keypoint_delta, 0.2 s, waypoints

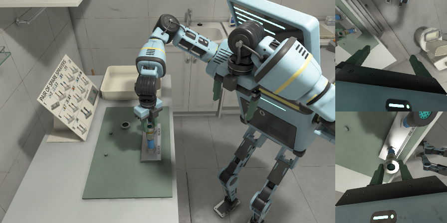R -79 734 780, 0 100 0, 74 0 67, 40. L 189 462 580, 0 100 0, 66 0 -75, 110. Base. Camera 912, 0 64 77, 100 0 0

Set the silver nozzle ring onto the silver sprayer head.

R500502500504500503496500497 L500500500 B500500500
